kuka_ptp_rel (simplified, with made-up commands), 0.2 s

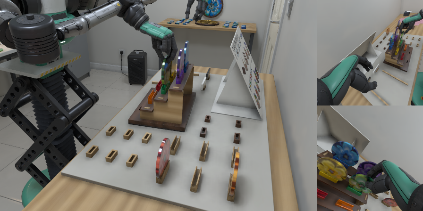R joints 84 31 -79 114 36 -87 76, 511 -7 239, 20 1 -98, 98 6 20, 3, tips 15 36 124, 24 54 125, 6 54 125, -10 42 56, -22 42 51. L joints 64 60 -21 65 97 -101 -26, 501 429 315, -22 -31 -92, -82 57 0, 40, tips 15 -19 125, 23 -74 125, 6 -74 125, -10 -40 66, -22 -39 59. Torso joints 287. Base. Camera 751 -827 501, -28 84 -46, 95 31 1

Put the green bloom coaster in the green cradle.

R: PTP_REL {A1 -0.39, A2 0.13, A3 -0.25, A4 0.11, A5 -0.47, A6 0.24, A7 0.19}
R: GRIP(0.0)
L: PTP_REL {A1 -0.04, A2 0.03, A3 0.02, A4 0.08, A5 0.03, A6 0.01, A7 0.04}
L: GRIP(40.2)
